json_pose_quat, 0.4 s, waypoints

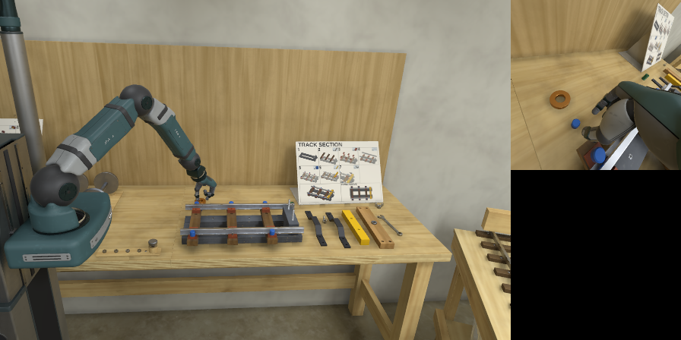R 420 520 74, -26 18 -95, 88 46 -15, 17, tips 15 25 124, 15 71 126, 6 43 74. Base. Camera 476 -922 781, 11 92 -37, 99 -10 4
{"arm": {"position": [0.420, 0.520, 0.074], "rotation": [0.159, -0.521, -0.839, -0.007], "gripper": 0.017, "thumb": [0.015, 0.025, 0.124], "index": [0.015, 0.071, 0.126], "middle": [0.006, 0.043, 0.074]}, "base": [0.000, 0.000, 0.000]}

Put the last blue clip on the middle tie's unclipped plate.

{"arm": {"position": [0.409, 0.539, 0.020], "rotation": [0.159, -0.507, -0.847, -0.002], "middle": [0.006, 0.043, 0.073]}}
